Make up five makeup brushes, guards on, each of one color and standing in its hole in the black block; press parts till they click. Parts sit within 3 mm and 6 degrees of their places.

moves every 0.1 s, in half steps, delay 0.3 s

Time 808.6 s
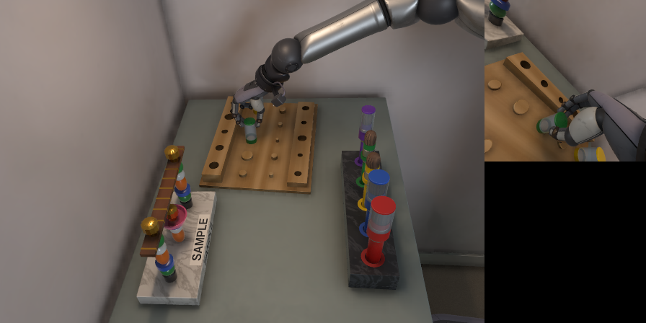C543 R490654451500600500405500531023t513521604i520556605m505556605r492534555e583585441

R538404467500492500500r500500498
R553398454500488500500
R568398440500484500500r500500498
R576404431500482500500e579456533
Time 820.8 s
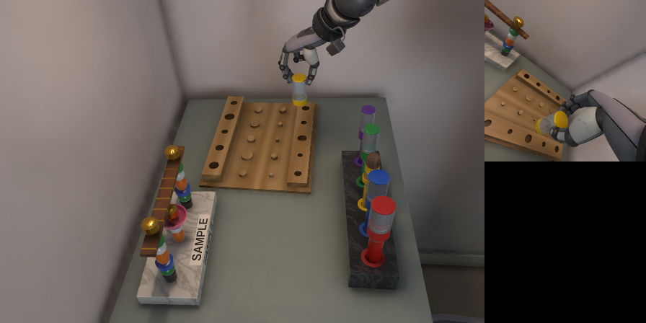C543 R520617434499600500413499548024t513521604i520557605m505557605r492536547e610565450

R564456375500488500500
R564458375500488500500
R564466378499488498500
R562478382500488497500
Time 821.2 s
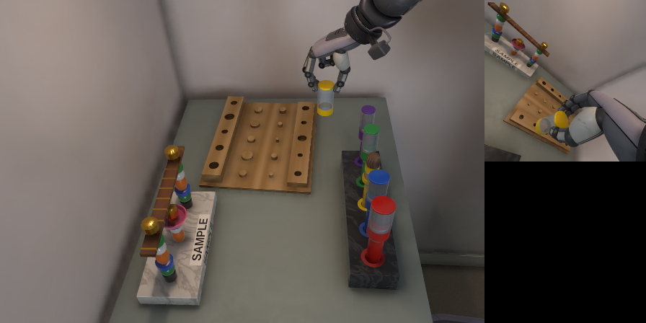C543 R530609414499600500409499542024t513521604i520557605m505557605r492536547e614559448

R554498395500488497500
R545516412e480474470
R529528441499494498500e481488481
R517532465
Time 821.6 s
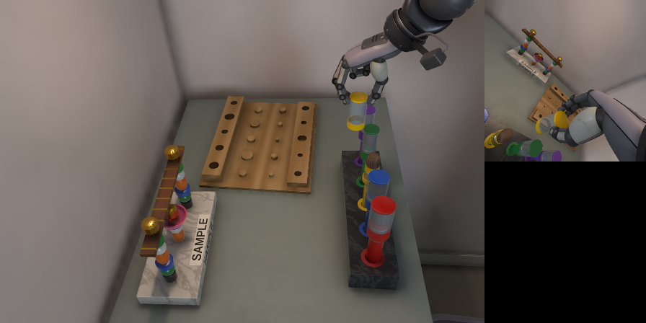C543 R540604395499600500407499536024t513521604i520557605m505557605r492536547e614552443

R508524484
hold
R502504496500498500500
hold
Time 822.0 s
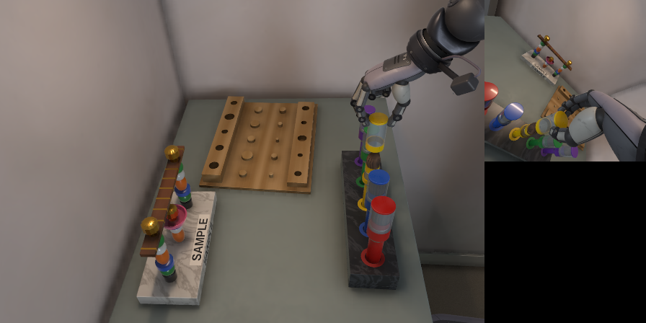C543 R545608386500600500405500533024t513521604i520557605m505557605r492536547e611549439

hold
hold
hold
R499498498
R497500500
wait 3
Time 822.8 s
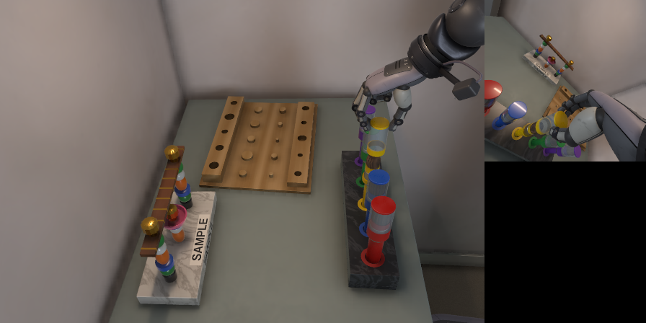C543 R545609385500600500405500532024t513521604i520557605m505557605r492536547e610549439

hold
R499500496501500502500t502519495i499491498m499490497
R499504496t503529489i498485495m499485494
R500516497t504531488i498484495m499485494
R500530497t503529488m500485494
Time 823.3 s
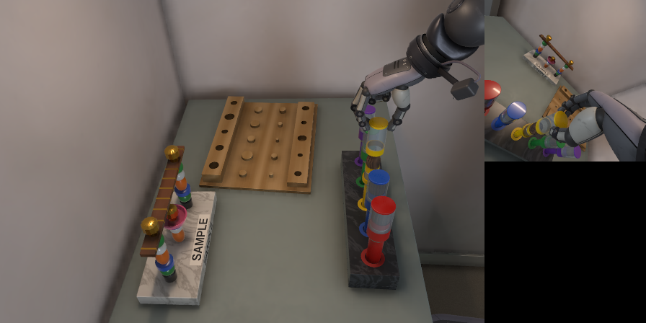C543 R545610386500600500405500532024t513521604i520557605m505557605r492536547e610549439

R500540497t503527490i498486496m500486495
R500544497t502522493i498488497m500489496r499501500
R500540497t502518495i498491498m500491497
R500536497t502519494i498490497m500490496
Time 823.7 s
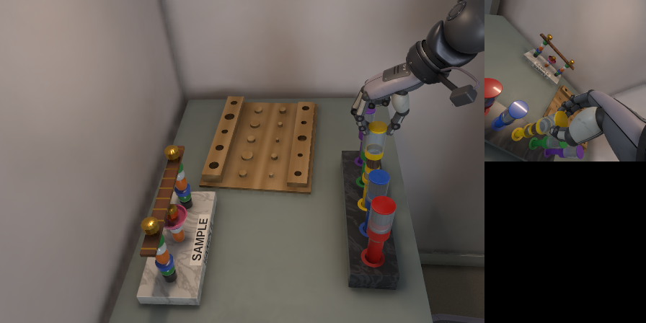C543 R545613386499600500405499532022t513522604i520556605m505556605r492536547e609549439

R500534497t503529488i498484494m500485493
R502532499t503532486i498483494m499483493
R502532499
R500532497e481512501
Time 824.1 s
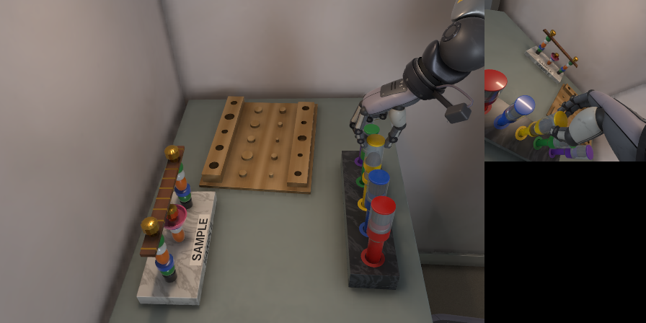C543 R545619385499600500405499532023t513521604i520557605m505556605r491536547e607550438

R500528497t504532486
R500526500500500497500
R501524502
R501528502499500496500
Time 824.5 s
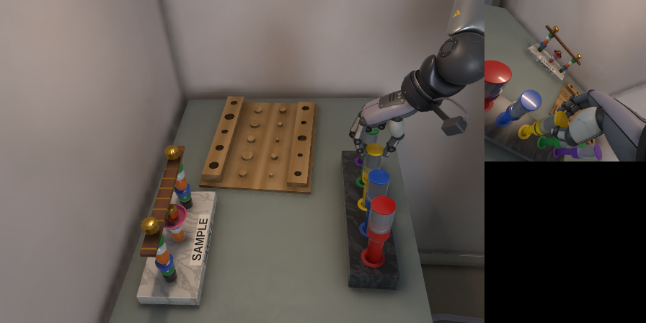C543 R545624385499600500405499532021t513522604i520556605m504556605r491536547e604551438

R501528502
hold
hold
R501524502501502494500
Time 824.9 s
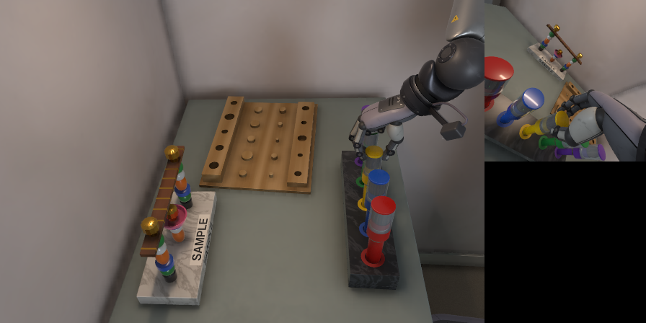C543 R545626386499600500405499532021t513522604i520556605m503556605r491536547e603552438

hold
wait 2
R500516500500500497500
R500508500500500500500t503525491i498488497m501488496
R499504498t501509498i499496499m500496499
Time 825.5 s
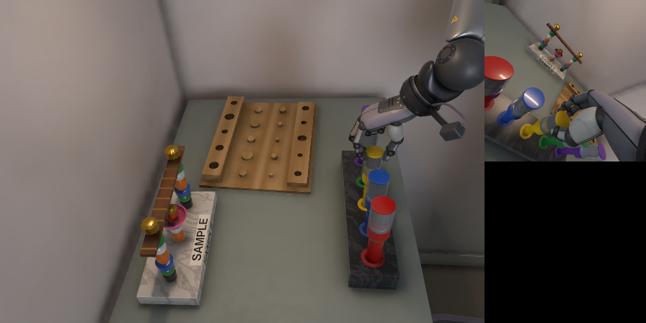C543 R545626386500600500405500532021t513522604i520555605m503555605r491536547e602552438

R500500497t500499500i500501500m500501500
R500500497500500500500t500498500i500502500m499502500
Rt500497500i500503500m500503500
Rt500497500i500504500m500504500
Rt500493500i500508500m501508500r500499503
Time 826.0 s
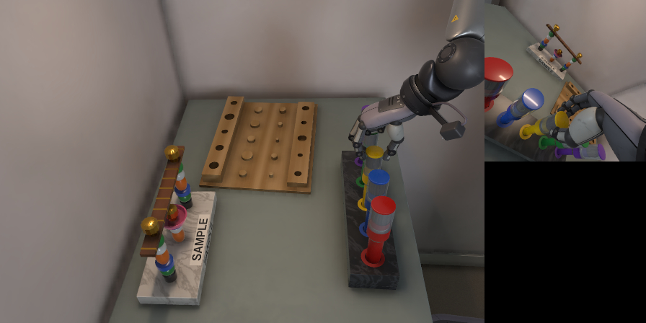C543 R545626385499600500405499532025t513519604i520557605m504557605r491536547e603551438

Rt500495500i500506500r501498505
Rm501504500r501498506
R499488498r500499505
R496472501t500497500i500504500m501504500
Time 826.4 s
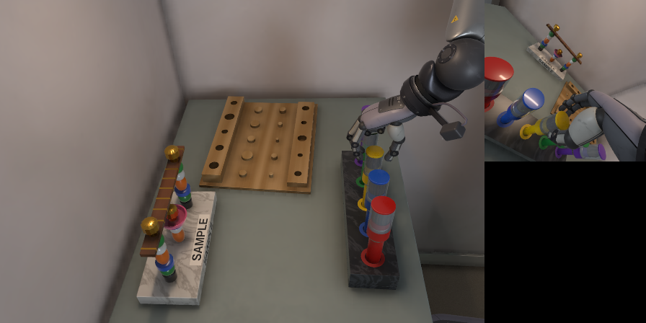C543 R545626385499600500405499532036t512515604i520563605m504563605r491536549e603551438

R484454509500504500500t500495500i500505500m501505500
R468440521500506500500r500500501
R444440539500512500500e512502509
R423444554500514500500m500501500
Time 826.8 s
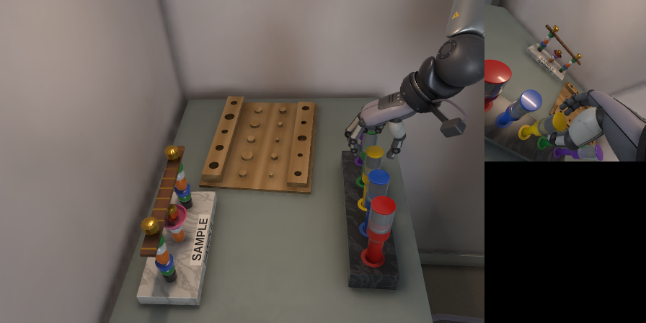C543 R544624386499600500405499532043t512512604i520567605m505567605r491534554e604551438

R410454564500518500500
R409460565500518500500
R417468559502516499500
R430474550502514499500
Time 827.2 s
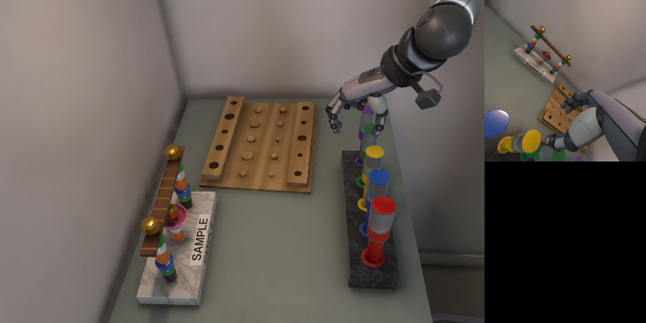C543 R536614392499600500407499538049t512508604i520570605m505570605r491534555e606551439

R449484538501512502500e478508494
R463490527501508502500
R479494515
R489496506
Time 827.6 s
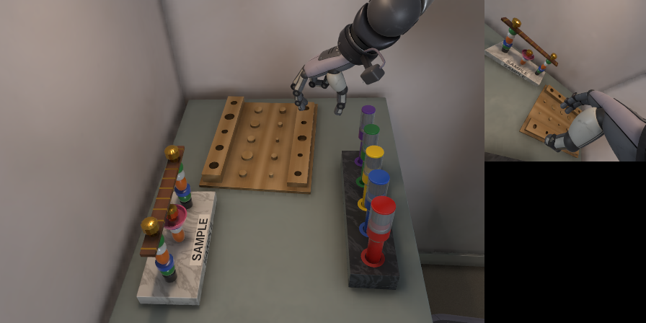C543 R522609402500600500411500546050t512508604i520570605m505570605r491534555e603551437

hold
hold
hold
hold
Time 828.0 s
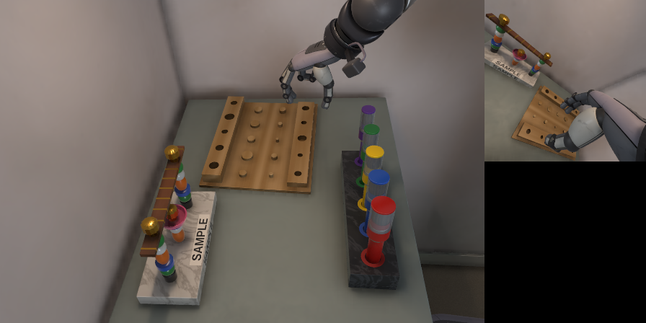C543 R519609405500600500412500548050t512508604i520570605m505570605r491534555e601552437

hold
hold
R502498496
hold
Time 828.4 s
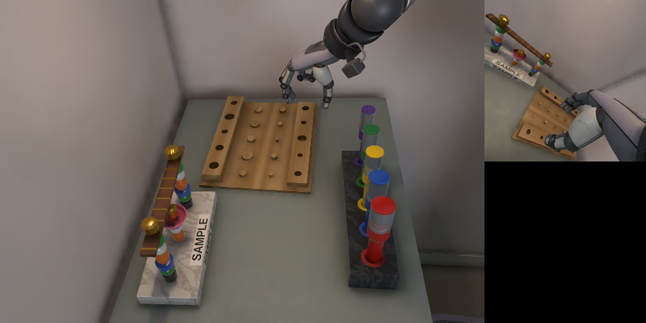C543 R519608405500600500412500548050t512508604i520570605m505570605r491534555e600552437

hold
hold
hold
hold
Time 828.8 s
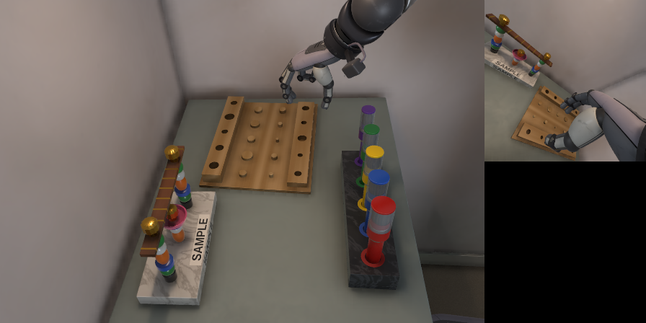C543 R519608405500600500412500548050t512508604i520570605m505570605r491534555e600552437

done
